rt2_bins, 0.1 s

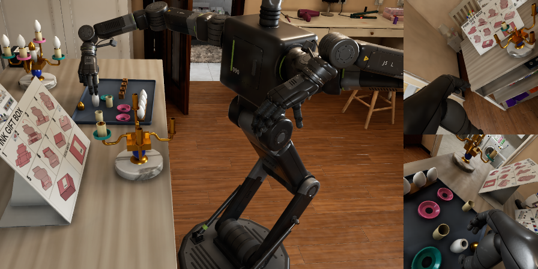R 402 -553 944, 0 0 -100, 40 92 0, 50, tips 15 14 124, 24 79 125, 6 80 125, -10 40 66, -22 39 60. L 235 340 1184, 1 0 -100, -94 34 -1, 96, tips 15 12 123, 21 -106 124, 4 -106 125, -13 -107 122, -28 -104 102. Base. Camera 858 912 1652, -49 -70 -52, -84 54 5

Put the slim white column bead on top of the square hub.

0 128 128 119 128 128 128 122 128 128 128 128 128 128 128 128 128 128 128 128 128 128 128 128 128 128 128 128 128 0 128 128 128 128 128 128 128 128 128 128 128 128 128 128 128 128 128 128
